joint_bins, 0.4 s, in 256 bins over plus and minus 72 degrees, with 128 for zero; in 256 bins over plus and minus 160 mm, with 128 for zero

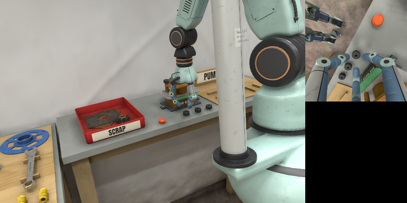R joints -15 12 136 -4 25 20, 301 85 51, 0 0 -100, 100 -2 0, 36, tips 0 -26 147, 23 13 147, -23 13 147. Torso joints 280. Base. Camera -411 515 408, 86 -35 -38, -41 -91 -9

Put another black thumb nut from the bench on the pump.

129 135 128 128 121 127 65 128 128 128 128 128 128 128 128 128 128 128 128 128
